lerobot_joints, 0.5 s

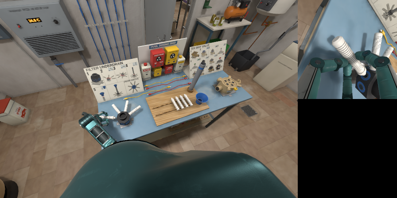R joints -24 15 94 2 -83 110, 529 110 909, 38 -47 -80, -18 -88 43, 12, tips 0 -7 145, 23 13 153, -8 4 147. Torso joints 755. Base. Head -26 55. Camera 95 -31 1639, 52 -25 -82, -44 -90 0
{"j1.pos": -23.9, "j2.pos": 15.3, "j3.pos": 94.3, "j4.pos": 1.7, "j5.pos": -82.6, "j6.pos": 110.3, "grip.pos": 8, "thumb_x.pos": 0.0, "thumb_y.pos": -7.0, "thumb_z.pos": 145.3, "index_x.pos": 23.3, "index_y.pos": 13.5, "index_z.pos": 153.3, "middle_x.pos": -7.5, "middle_y.pos": 4.4, "middle_z.pos": 147.2, "t1.pos": 755.3, "forward.pos": 0.0, "left.pos": 0.0, "turn_left.pos": 0.0, "pan.pos": -25.9, "tilt.pos": 55.0}

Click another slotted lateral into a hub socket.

{"j1.pos": -22.8, "j2.pos": 14.0, "j3.pos": 96.3, "j4.pos": 2.5, "j5.pos": -83.0, "j6.pos": 109.5, "grip.pos": 11, "thumb_x.pos": 1.0, "thumb_y.pos": 5.9, "thumb_z.pos": 136.9, "index_x.pos": -21.7, "index_y.pos": -13.5, "index_z.pos": 115.3, "middle_x.pos": 17.5, "middle_y.pos": -5.7, "middle_z.pos": 126.6, "t1.pos": 755.4, "forward.pos": 0.1, "left.pos": 0.0, "turn_left.pos": 0.0, "pan.pos": -25.8, "tilt.pos": 55.0}
